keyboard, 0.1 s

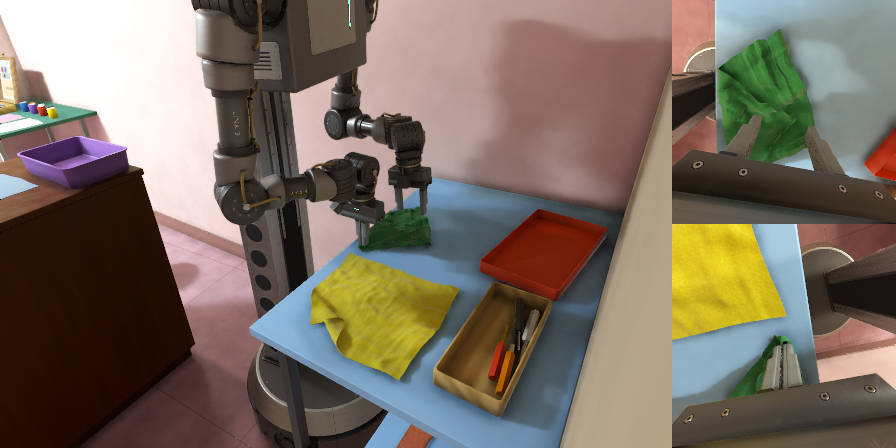R 35 598 964, 0 100 0, -81 0 59, 2. L 179 556 1052, 7 99 -8, 80 -10 -59, 62. Base. Camera 623, -3 49 87, 100 7 0

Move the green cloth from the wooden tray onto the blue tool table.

L> f2 s3 e2
